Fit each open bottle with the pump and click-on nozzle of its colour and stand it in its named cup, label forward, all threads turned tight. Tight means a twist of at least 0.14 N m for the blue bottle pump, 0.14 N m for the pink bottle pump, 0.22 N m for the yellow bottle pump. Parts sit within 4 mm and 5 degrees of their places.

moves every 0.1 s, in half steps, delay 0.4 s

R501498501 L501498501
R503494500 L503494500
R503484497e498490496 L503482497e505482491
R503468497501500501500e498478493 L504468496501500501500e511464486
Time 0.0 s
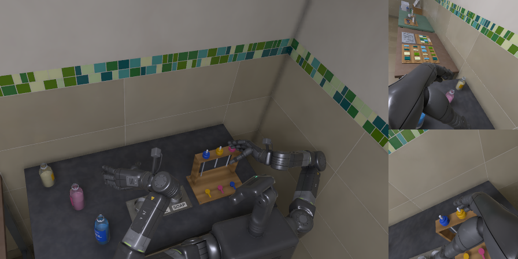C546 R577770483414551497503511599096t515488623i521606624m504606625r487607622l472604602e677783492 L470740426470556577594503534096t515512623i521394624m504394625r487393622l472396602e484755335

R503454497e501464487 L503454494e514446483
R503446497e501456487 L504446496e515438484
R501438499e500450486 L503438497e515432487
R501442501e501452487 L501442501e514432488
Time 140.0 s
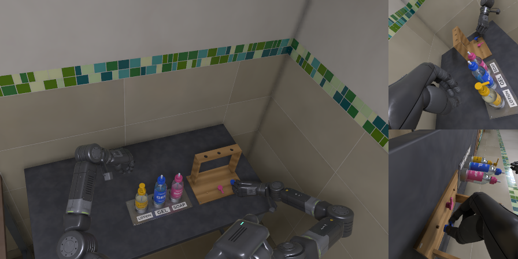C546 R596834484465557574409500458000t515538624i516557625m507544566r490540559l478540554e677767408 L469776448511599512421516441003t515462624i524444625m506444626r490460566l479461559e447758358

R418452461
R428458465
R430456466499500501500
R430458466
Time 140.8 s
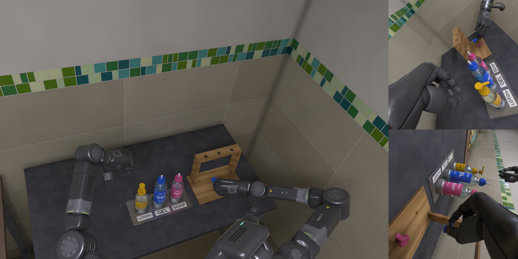C546 R568817472464557574409498458000t515538624i516557626m507544564r490542557l478541552e670754418 L469776448511599512421516440003t515462624i524444625m506444626r490460566l479461559e447758358

R408446454e427454530
R406444454e424460527
R406444454500500503500e424470524
R404446453e417464520
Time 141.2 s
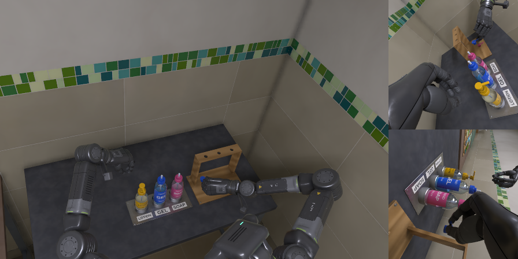C546 R553808465464557573409497458000t515538624i516557626m507544564r490542557l478541552e657738427 L469776448511599512421516441003t515462624i524444625m506444626r490460566l479461559e447758358

R407446453
R408446454499500501500
R413448458
R423458474500498503500
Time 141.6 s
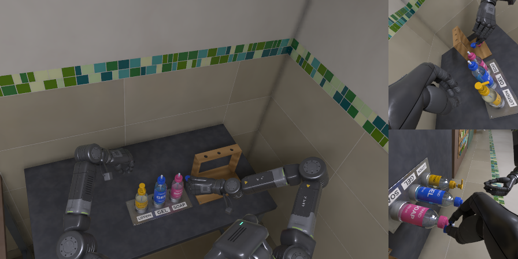C546 R535798456463557573409496458000t515538624i516557626m507544564r490542557l478541552e643730432 L469776448511599512421516441003t515462624i524444625m506444626r490460566l479461559e447758358

R440474493500498503500
R458488518t502508498r500501500
R472498529
R486500526
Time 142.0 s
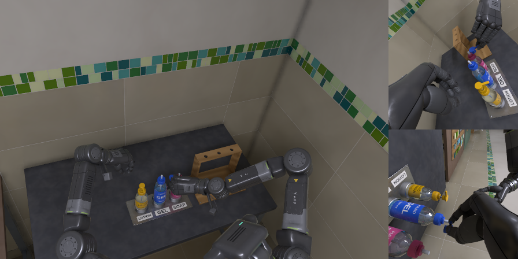C546 R517789448463558573409495458000t515538624i516557626m507544564r490542557l478541552e625721433 L469776448511599512421516441003t515462624i524444625m506444626r490460566l479461559e447758358

R496500510
hold
hold
hold
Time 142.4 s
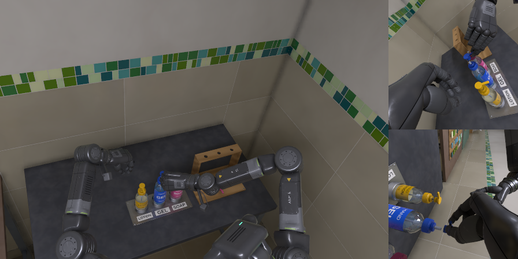C546 R509787452462557573410494457000t516538625i516557626m507544564r490542557l478541552e616719433 L469776448511599512421516441003t515462624i524444625m506444626r490460566l479461559e447758358

R503498500
R504498501
hold
hold
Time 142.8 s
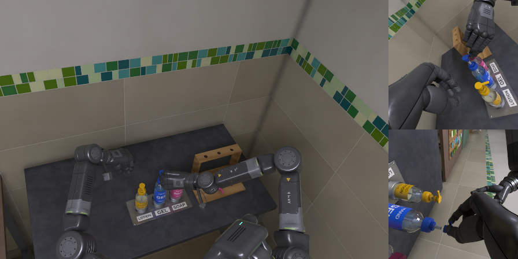C546 R508787452462557573410494457000t516538625i516557626m507544564r490543557l478541552e616720434 L469776448511599512421516441003t515462624i524444625m506444626r490460566l479461559e447758358

hold
R503498497 L534500508
R504500498500498500500 L567502520
R504502498500496500500 L597506529
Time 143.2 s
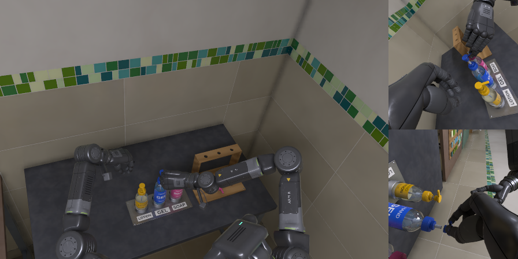C546 R508787453462557573410494457000t516538625i516557626m507544564r490543557l478541552e616720434 L469776448511599512421516440003t515462624i524444625m506444626r490460566l479461559e447758358

R506502500501496499500 L607506533
R504502498501496499500 L610508533
L605508531e536502537
R501500499500498500500 L585512523e530500532
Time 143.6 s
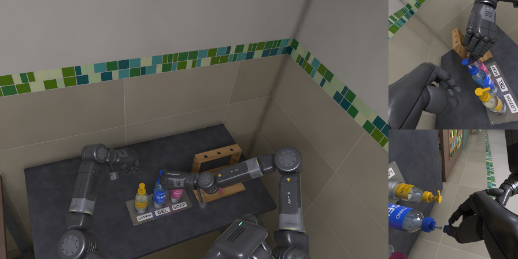C546 R508787452461557572410494456000t516538625i516557626m507544564r490543557l478541552e616720434 L476776450511599512421516441003t515462624i524444625m506444626r490460566l479461559e448759360

L561514517
L537520510
L526522508
L513518504
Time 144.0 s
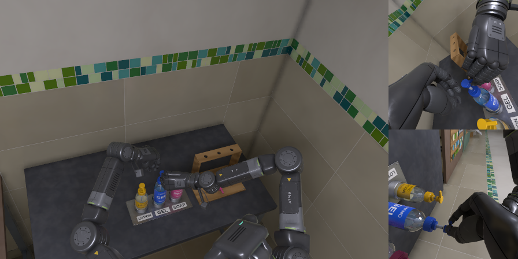C546 R509788452460557572411495454000t516538625i516557626m507544564r490543557l478541552e617720434 L498778457511599512421516441003t515462624i524444625m506444626r490460566l479461559e456760368

hold
hold
hold
hold
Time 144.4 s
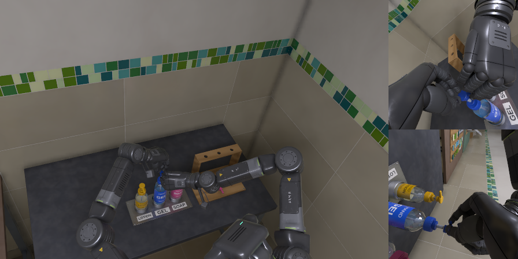C546 R509788453460557572411495454000t516538625i516557626m507544564r490543557l478541552e617721434 L504783460511599512421516440003t515462624i524444625m506444626r490460566l479461559e459762371

hold
R500498497
Rt501507498i502491497
hold
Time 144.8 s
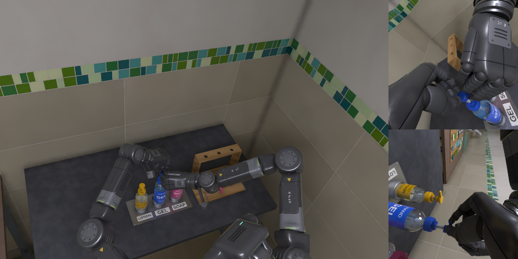C546 R509788452460557572411495454000t516538625i516557626m507544564r490543557l478541552e617721434 L504783460511599512421516441003t515462624i524444625m506444626r490460566l479461559e459762371

R500498497
hold
hold
R501498499500498500500 L499502499
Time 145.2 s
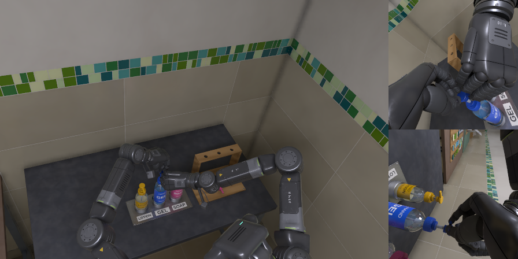C546 R509788452460557572411495454000t516538625i516557626m507544564r490543557l478541552e617721434 L504783460511599512421516441003t515462624i524444625m506444626r490460566l479461559e459762371

R500500500499498501500 L499506501
R500502500 L499508501
R500504500 L500508500
L500508497
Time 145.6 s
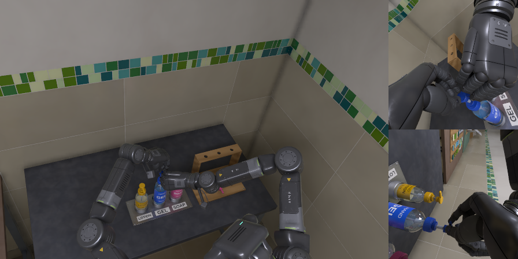C546 R509788452460557571411495454000t516538625i517556626m507544564r490543557l478541552e617721434 L504783460511599512421516441003t515462624i524444625m506444626r490460566l479461559e459762371

L500508497
R500500497 L501508496
R500502497t501506499i500494498 L500510497
R500504497t500502499i500498499 L500512497
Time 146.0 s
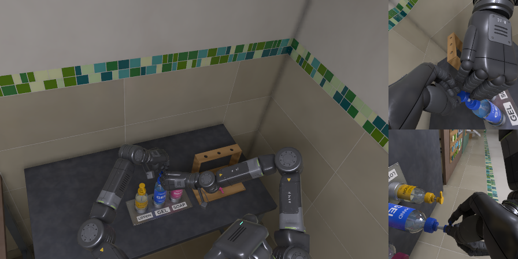C546 R509789453459557571412494453000t516538625i517556626m507544564r490543557l478541552e617722435 L504785460511599512421516441003t515462624i524444625m506444626r490460566l479461559e459763371

R501506499t500499500i500501500 L500518497
R501504499i500501500 L500522497t500500501i499500501
Rt500498500i500502500 L497528497
Rt501497500i500502500 L497534497t500501501
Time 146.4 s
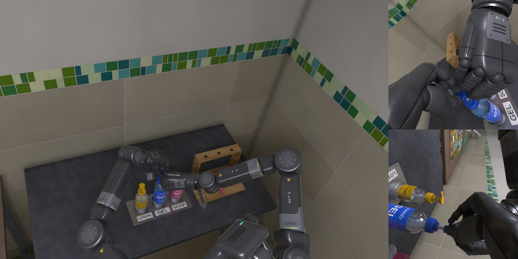C546 R508789452459557571412494453000t515538625i516557626m507544564r490543557l478541552e617723435 L503786460511599513421517441003t515462624i524444625m506444626r490460566l479461559e459764370

Rt501494500i500505500m500500502r500499501l500499501 L497540497
Rt500495500i499505500r500500503l501498503 L497544500
Rm500499507r500498506l500499503 L497542500t501504501m500501499
Rl501498503 L497540500i500501499
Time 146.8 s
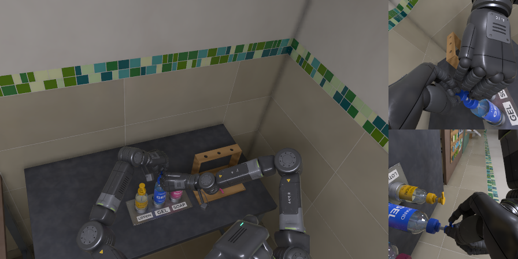C546 R509790452459557571412494453001t515535625i516559626m507544564r490543557l478541552e617724435 L503787460512598514421518441002t514460624i523444626m506444626r490460566l479461559e459765370

R500498500m499500504r499500503l500499504 L497538500t501505501
R508492486t500498500i500502500m499500502r500500502l501499504e506484494 L499530501t501506501
R518480470m500500502r500500502l500501503e511472488 L500518500t501507502m500499501
R522464463m500500502l500500502e517460483 L501508501i500503499
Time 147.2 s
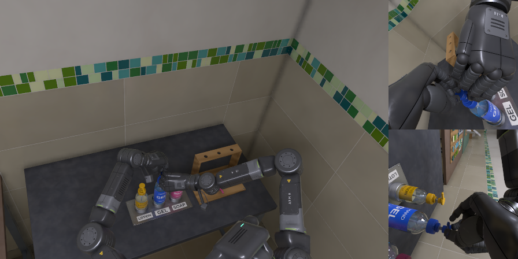C546 R509790452459557571412494453008t515531625i516564626m507543569r490541562l478540555e617724435 L503788459512598514422518441001t514459624i523443626m506444625r490460566l479461559e459766370

R519452468m500500502r500500501l500500501e518452478 L503496500t501504501i500502499
R511462480r500500501e511464483 L501482499t501494498i499505498m500504498r500500498l500500499
R504480490e503482491 L496470493t500501501i500500501m500501500r500499500l500500501
Re499496499 L474458486m500499500r500500501
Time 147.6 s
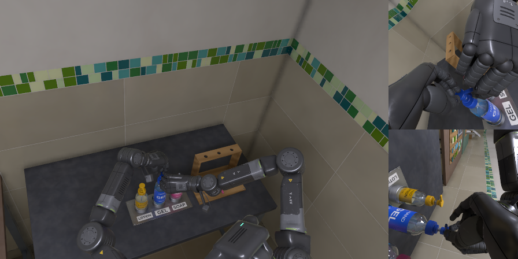C546 R511787447459557571412494453010t515529625i516565626m506543573r490541565l479539559e619719433 L503788460512598513421517441002t515460624i524443625m506444625r490460566l479461559e459765370

L449456479m500498501r500500501l500500501
L430458478t500501500i500499500
L430462478
L454474484
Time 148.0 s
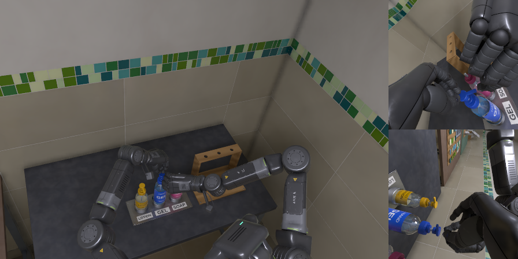C546 R513782445459557571412494453011t515529625i516566626m506543574r490541566l479539559e620715431 L503785460511599512421516441000t515460624i523446625m506446625r490460565l479461559e459764370

hold
hold
hold
L501498499
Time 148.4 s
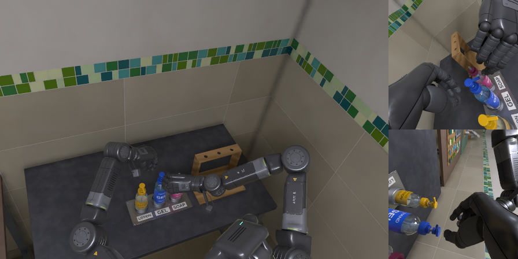C546 R512782445459557571412495453011t515529625i516566626m506543574r490541566l479539559e620714431 L490777456511599513421517440003t515462624i524444625m506444625r490460566l478461560e454760367

hold
R507502498 L500500497
R533522509 L499508501
R564544520501500499500 L496518504
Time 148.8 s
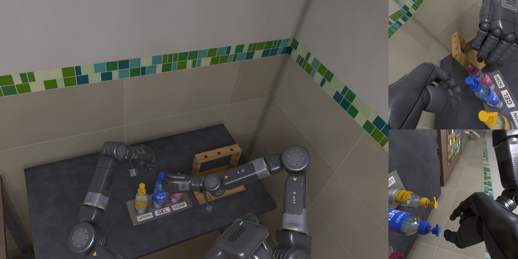C546 R513782445459557571412494453011t515529625i516566626m506543574r490541566l479539559e620714431 L489777455511599512421516441003t515462624i524444625m506444625r490460566l478461560e454760366

R590562530501502499500m500501500 L495524509
R598566533501502499500 L497524509
R598568533501502499500 L499514504
R598568533501502499500e590566487
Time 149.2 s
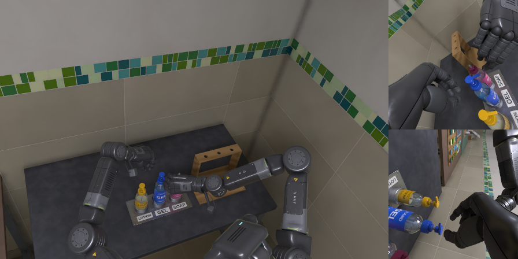C546 R516785446459557571412495453011t515529625i516566626m506543574r490541566l479539559e622716432 L489778456511599512421516441003t515462624i524444625m506444625r490460566l478461560e454760366

R597568532500502497500e587564478 L500498497
R597566532500502497500e587564470 Le499492501
R597568532500502497500e584568464
R594566532501502499500
